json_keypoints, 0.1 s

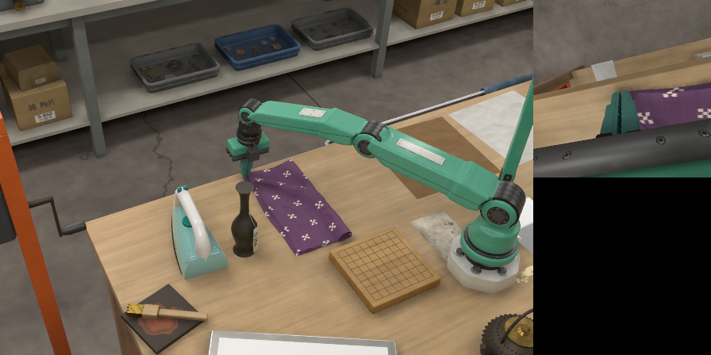R 674 -153 19, 7 -2 -100, -73 -68 -4, 2. Camera 240 1253 1290, 19 -73 -66, -96 -28 2
{"arm": {"points": [665.7, -150.8, 138.3, 682.4, -145.3, 19.1, 666.5, -160.2, 18.2]}}

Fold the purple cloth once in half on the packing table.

{"arm": {"points": [665.7, -150.9, 138.5, 688.0, -140.3, 19.6, 661.0, -165.4, 18.1]}}
